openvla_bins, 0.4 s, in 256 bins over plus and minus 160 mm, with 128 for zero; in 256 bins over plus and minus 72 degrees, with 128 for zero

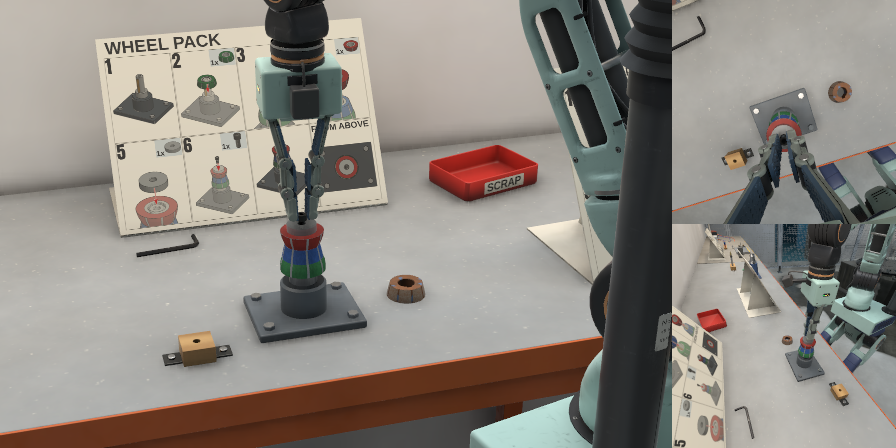R -43 -27 1397, 1 90 43, 98 -10 18, 11. Camera 734, -1 -90 -43

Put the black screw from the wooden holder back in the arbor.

128 128 128 129 204 165 0
